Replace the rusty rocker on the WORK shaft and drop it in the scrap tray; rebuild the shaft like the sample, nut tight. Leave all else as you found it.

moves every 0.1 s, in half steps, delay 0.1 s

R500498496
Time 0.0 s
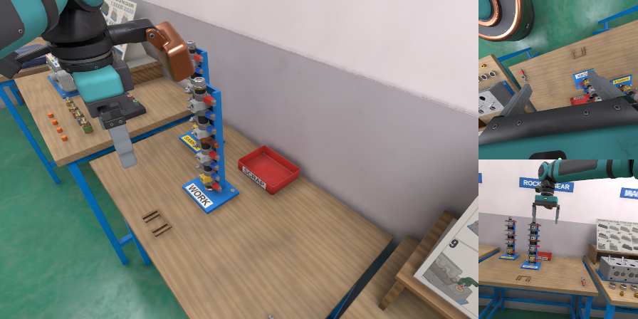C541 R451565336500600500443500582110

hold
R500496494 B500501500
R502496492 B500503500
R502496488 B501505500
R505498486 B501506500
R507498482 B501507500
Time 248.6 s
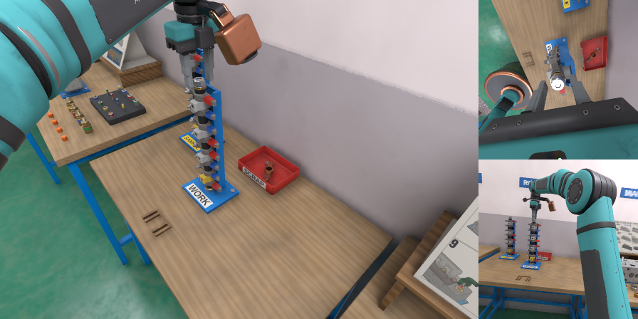C541 R477566396500600500576500565044

R498454496500500500510
R481436479
R454436458502500500512
R426448437
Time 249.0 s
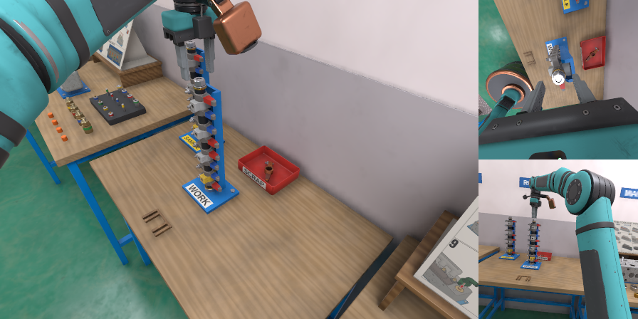C541 R476560395500600500576500565054

R413460424500500500510
R415472427
R421478431500500500504
R436482443
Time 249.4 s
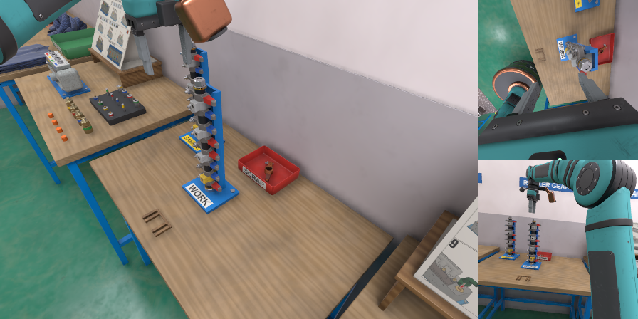C541 R462553383500600500576500564076

R452486456
R473490473
hold
R496496494
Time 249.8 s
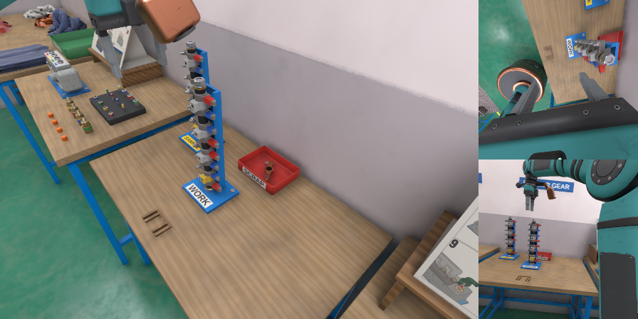C541 R452550375500600501576499565080

hold
hold
hold
hold
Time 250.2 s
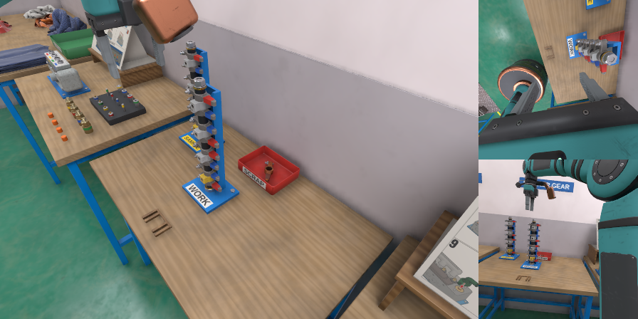C541 R452550375500600500576500565080

hold
hold
hold
hold
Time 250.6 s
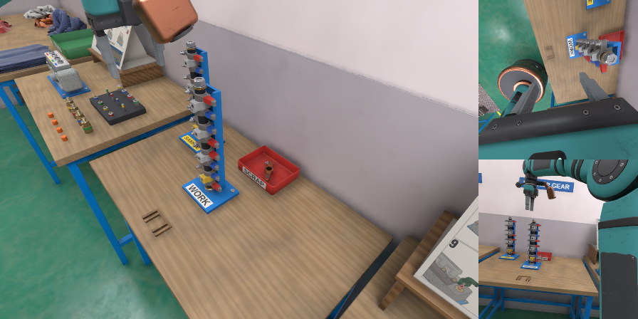C541 R452550375500600500576500565080

done
